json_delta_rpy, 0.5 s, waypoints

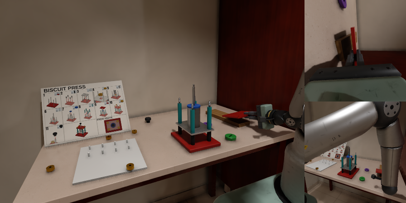R 544 -351 67, 98 6 -20, 20 1 98, 8. Base. Camera -114 386 387, 92 -31 -24, -34 -94 -6

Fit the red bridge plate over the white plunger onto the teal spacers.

{"arm": {"position": {"x": -0.3, "y": 51.6, "z": 130.6}, "rotation": {"roll": 0.2, "pitch": -3.7, "yaw": 25.7}, "grip": 0.00}, "base": {"forward": 0.0, "left": 0.2, "turn_left": 0.0}}
